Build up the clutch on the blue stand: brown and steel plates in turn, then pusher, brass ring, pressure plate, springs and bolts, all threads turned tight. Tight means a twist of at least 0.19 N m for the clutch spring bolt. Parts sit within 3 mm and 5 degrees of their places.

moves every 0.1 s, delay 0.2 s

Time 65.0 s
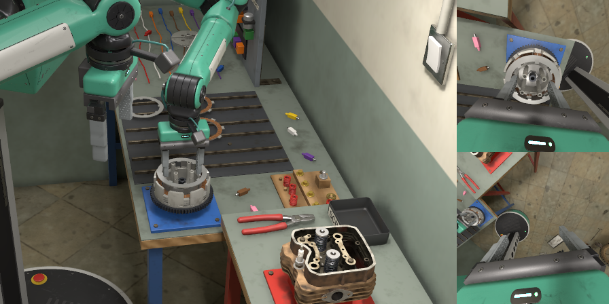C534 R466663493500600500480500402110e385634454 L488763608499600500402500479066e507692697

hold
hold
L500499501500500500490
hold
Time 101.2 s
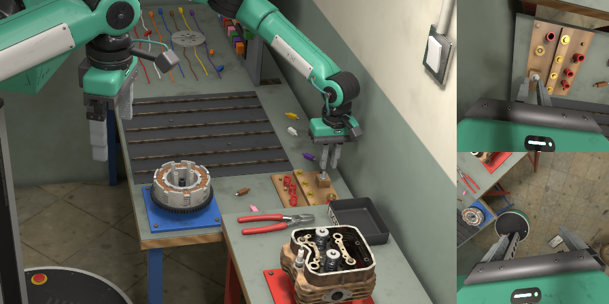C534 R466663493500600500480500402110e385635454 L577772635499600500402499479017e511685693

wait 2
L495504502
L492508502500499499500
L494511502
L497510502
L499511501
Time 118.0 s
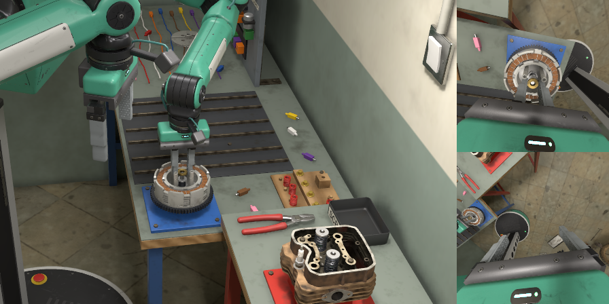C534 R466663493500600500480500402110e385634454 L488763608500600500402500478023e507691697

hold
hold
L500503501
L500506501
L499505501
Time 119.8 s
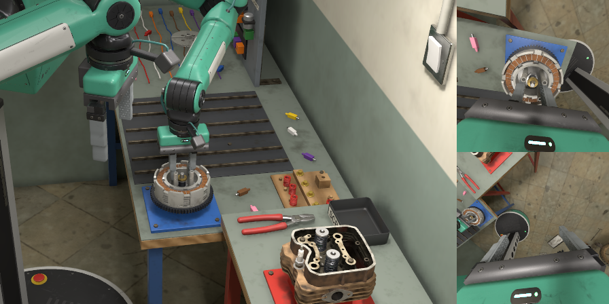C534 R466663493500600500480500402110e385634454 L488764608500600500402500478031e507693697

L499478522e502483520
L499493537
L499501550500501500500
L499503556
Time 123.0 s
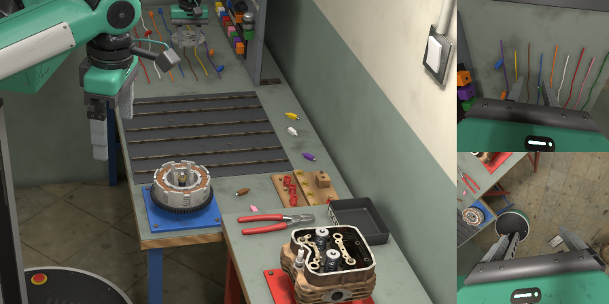C534 R466663494500600500480500402110e385634454 L483767785500600499401500488040e422643775

L499504556500501500500
L498505556
L499504557501501500500
L498504555501502500500
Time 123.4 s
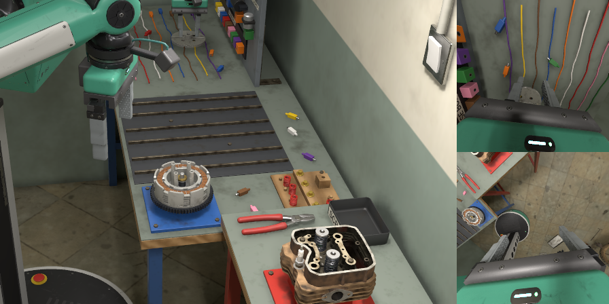C534 R466663494500600500480500402110e385634454 L482769809500600499401500490040e426647775

L498504550
L499505540e536530488
L500510524
L497516511
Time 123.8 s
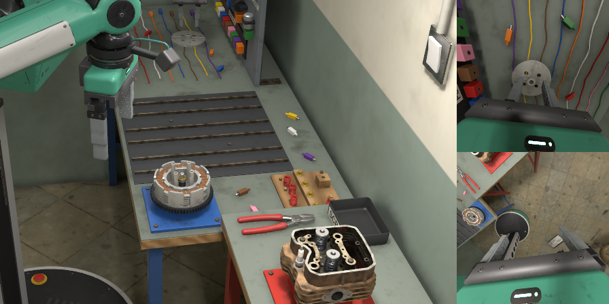C534 R466663494500600500480500402110e385634454 L481771831500600499400500492040e442655772

L498512502
L499505500
hold
hold
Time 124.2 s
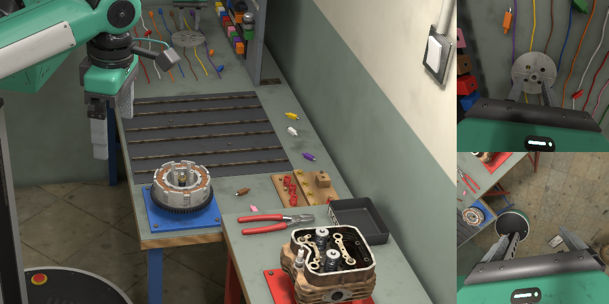C534 R466663494500600500480500402110e385634454 L481776836500600499400500492040e450665769

hold
L499499499
hold
L499498497
L499498497
hold
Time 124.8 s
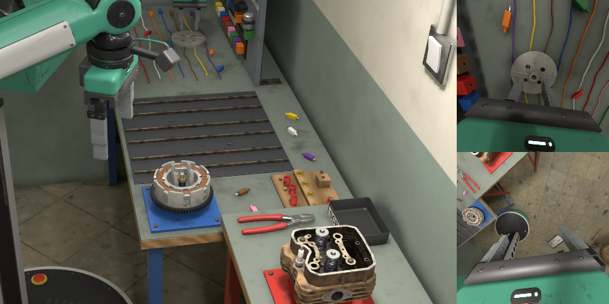C534 R466663494500600500480500402110e385634454 L481777836500600500400500492040e450665769

hold
hold
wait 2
L498503499500501499500
L497508498
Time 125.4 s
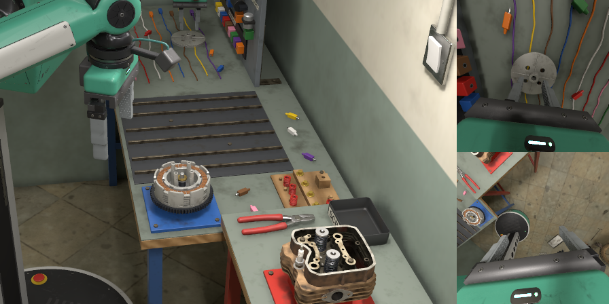C534 R466663494500600500480500402110e385634454 L481776835500600500400500492040e450665769

L497511498501501500500
L498511499
L499510500
L499509500
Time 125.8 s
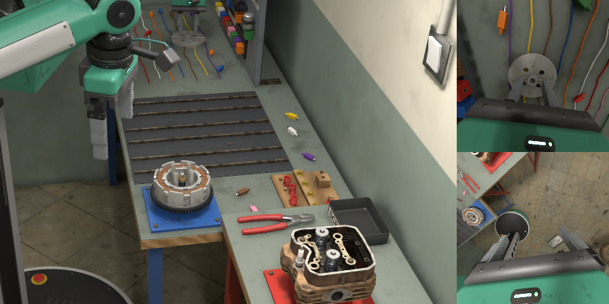C534 R466663494500600500480500402110e385634454 L481780835500600500400500493040e450667768

L499506499
L499502499
hold
L499501499500500500474
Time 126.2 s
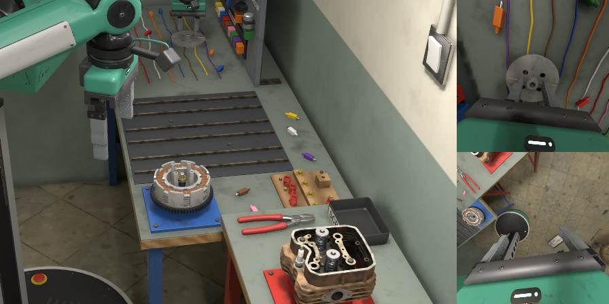C534 R466663494500600500480500402110e385634454 L481784835500600500400500493040e452672767

hold
hold
hold
hold
hold
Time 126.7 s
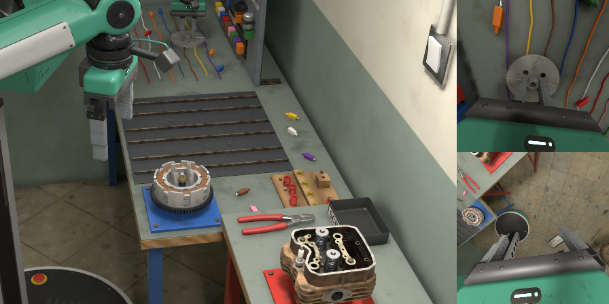C534 R466663494500600500480500402110e385634454 L481784835500600500400500493023e452672767

L500492498
L500482495
L498471484
L498465469499499500500
Re501499501 L499467456e455454514
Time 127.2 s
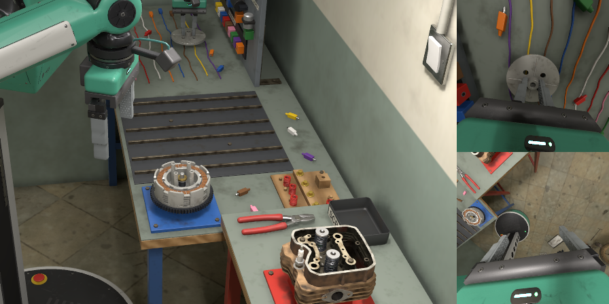C534 R466663494500600500480500402110e385634454 L481780833500600501400500493023e451667768

L500472450500499499500e459463509
L501480447
L501487444499499500500
L499492443
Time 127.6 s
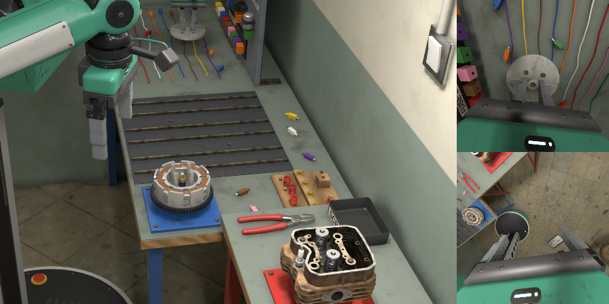C534 R465663494500600500480500402110e385634454 L481767815500600501400501492023e433647774

L499493443499499500500
L498494443
L498494442500498500500e496491499
L498494443e495496500
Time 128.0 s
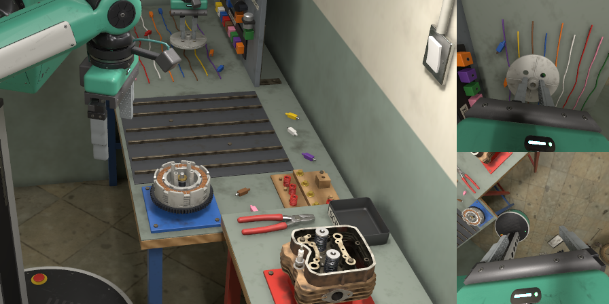C534 R466663494500600500480500402110e385634454 L482764790500600500400500490023e426638774

L499494443
L500494443499499500500
L499495443
L499494443499499500500
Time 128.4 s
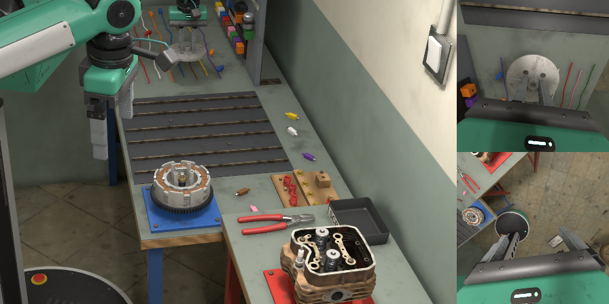C534 R466663494500600500480500402110e385634454 L483762766500600501401500489023e424636774

L499494443499498500500
L498494444
L499494443500499500500
L499495444500499500500
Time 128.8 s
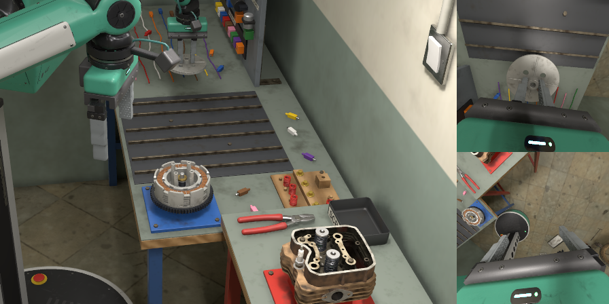C534 R466663494500600500480500402110e385634454 L483760742500600500401500487023e427637774

L499495444
L499494444500499500500
L499494443
L499494443499499500500
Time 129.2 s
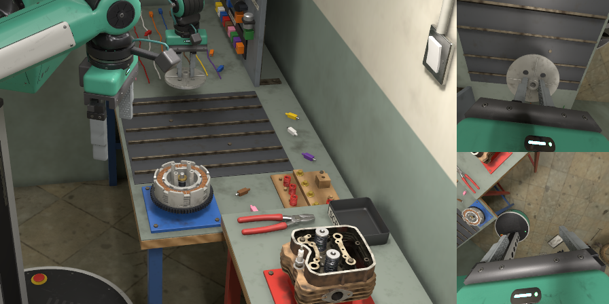C534 R466663493500600500480500402110e385634454 L484758717500600500401501486023e435645773

L499494444499499500500
L499494444499499501500
L499494444500499500500e544535477
L499494444500499500500e545536472
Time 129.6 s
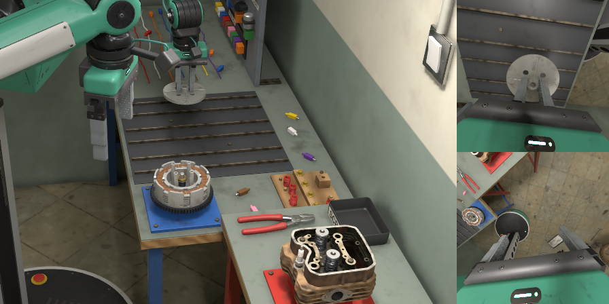C534 R466663493500600500480500402110e385634454 L484756693500600500401500484023e448659770

L500494443500499500500e545537467
L498495443e544537462
L499494444499499500500
L499494444499499500500
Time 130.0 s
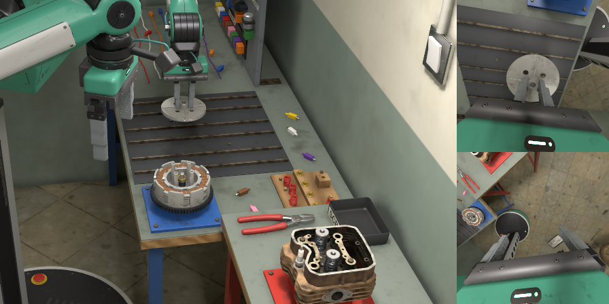C534 R466663493500600500480500402110e385634454 L485754669500600500402500482023e467675759

L499494444500499500500
L499494444500499500500e537525444
L499494445e536515443
L499494445499499500500e531513442
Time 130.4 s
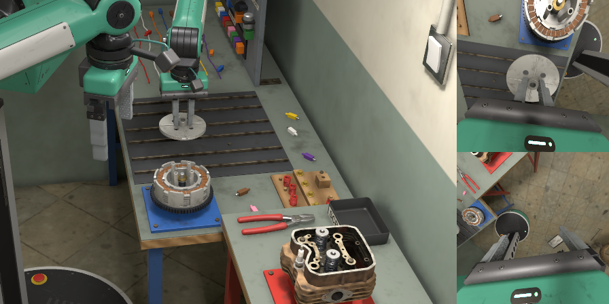C534 R466663493500600500480500402110e385634454 L486752644500600500402500481023e485689739

L499494445
L499494448500499500500
L499495453
L499499468499499499500
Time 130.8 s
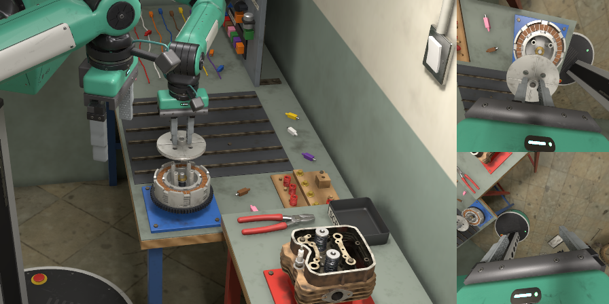C534 R466663493500600500480500402110e385634454 L486750620500600500402500480023e499696715

L499502484
L499504496
L499503500
hold
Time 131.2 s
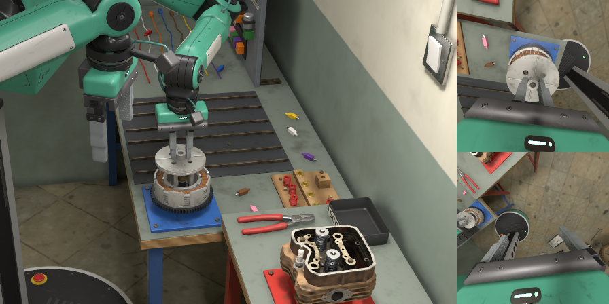C534 R466663493500600500480500402110e385634454 L486751607501600500402501478023e503699699

hold
hold
hold
hold
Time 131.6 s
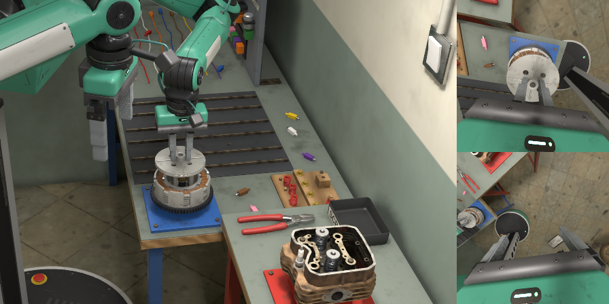C534 R466663493500600500480500402110e385634454 L486751607501600500402501478023e503700699

hold
L500499502
L500500503
hold
L499499502
hold
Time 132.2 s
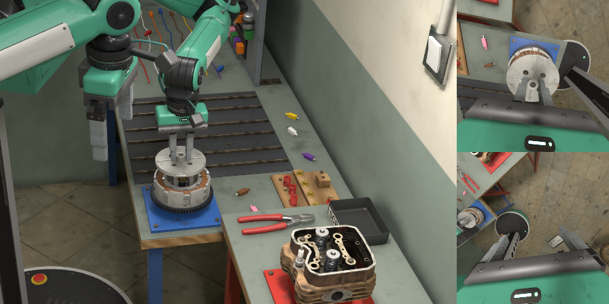C534 R466663493500600500480500402110e385634454 L487752608501600500402501478023e502700699

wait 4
L501502501501500501500
L503506501501501501500
L502507501
L500507501
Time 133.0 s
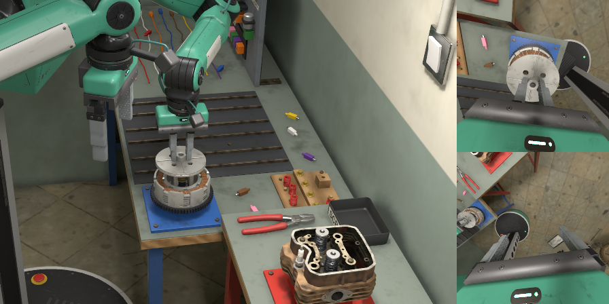C534 R466663493500600500480500402110e385634454 L487752608500600500402500478023e502700699

L499507501
L499506501
L499503501
L499501501
